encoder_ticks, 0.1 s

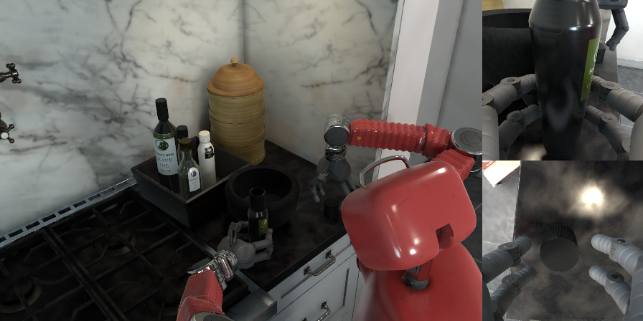R joints 86 142 -73 133 -77 93 -158, 112 -559 54, 0 -1 -100, 87 -50 0, 59, tips 18 -38 146, 18 37 147, -18 37 146, -18 -38 147. L joints 111 -14 -120 80 -136 -34 -34, 326 -364 84, -44 -87 -22, -89 45 0, 45, tips 19 31 146, 18 -31 147, -18 -31 147, -18 31 147. Torso joints 362. Camera 284 557 907, 7 -84 -54, -100 -6 -4
3031,3659,1222,3557,1170,3108,254,59,18,-38,146,18,37,147,-18,37,146,-18,-38,147,3309,1884,686,2962,505,1663,1665,45,19,31,146,18,-31,147,-18,-31,147,-18,31,147,362

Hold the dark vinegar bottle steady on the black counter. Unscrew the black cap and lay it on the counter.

3010,3665,1330,3563,1210,3153,271,70,18,-43,146,18,42,147,-18,42,146,-18,-43,147,3309,1885,686,2962,505,1663,1665,44,19,30,146,18,-29,145,-18,-29,145,-18,30,146,362
